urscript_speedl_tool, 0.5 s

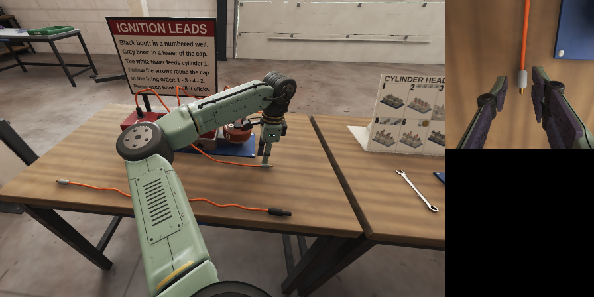R 147 435 468, 0 100 0, 8 0 100, 31. Base. Camera 499, 0 65 76, 100 0 0

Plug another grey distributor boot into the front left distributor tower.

speedl(in_tool([0.000, 0.008, 0.045, 0.00, -0.09, 0.03]), a=5)
rq_move(188)
set_base([0.000, 0.000, 0.000])
